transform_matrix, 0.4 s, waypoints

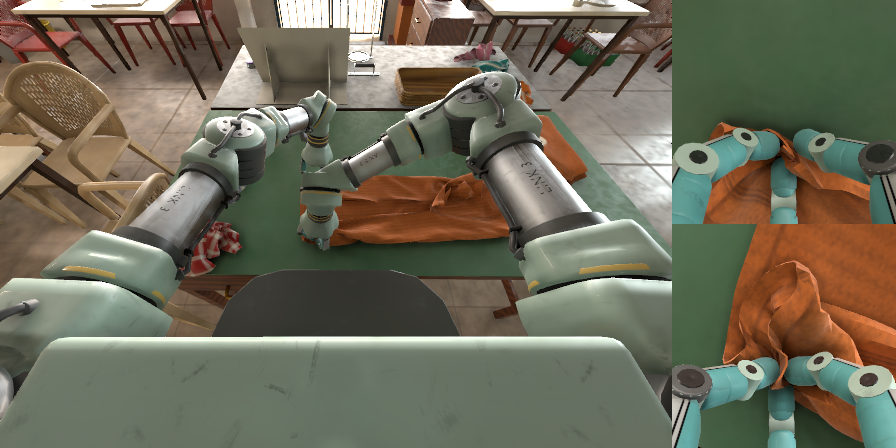R 401 52 816, 9 10 -99, -3 -99 -11, 5, tips 0 -12 143, 9 3 143, -9 3 142. L 621 67 816, -8 10 -99, 88 -47 -12, 11, tips 0 16 146, 11 -6 145, -11 -6 145. Base. Head 0 58. Camera 96 0 1387, 53 0 -85, 0 -100 0
right matrix: 0.996 -0.034 0.087 0.401 -0.043 -0.994 0.104 0.052 0.083 -0.107 -0.991 0.816; gripper: 0.005; thumb: 0.000 -0.012 0.143; index: 0.009 0.003 0.143; middle: -0.009 0.003 0.142
left matrix: 0.476 0.875 -0.085 0.621 0.878 -0.468 0.101 0.067 0.049 -0.122 -0.991 0.816; gripper: 0.011; thumb: 0.000 0.016 0.146; index: 0.011 -0.006 0.145; middle: -0.011 -0.006 0.145
base: 0.000 0.000 0.000
head: -0.001 1.012

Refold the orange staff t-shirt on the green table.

right matrix: 0.996 -0.034 0.087 0.401 -0.043 -0.994 0.104 0.050 0.083 -0.107 -0.991 0.815; gripper: 0.016; thumb: 0.000 0.010 0.130; index: -0.018 -0.011 0.121; middle: 0.019 -0.011 0.121
left matrix: 0.476 0.875 -0.085 0.620 0.878 -0.468 0.102 0.065 0.049 -0.123 -0.991 0.816; gripper: 0.007; thumb: 0.000 -0.005 0.134; index: -0.016 0.009 0.126; middle: 0.014 0.008 0.127
head: -0.003 1.010
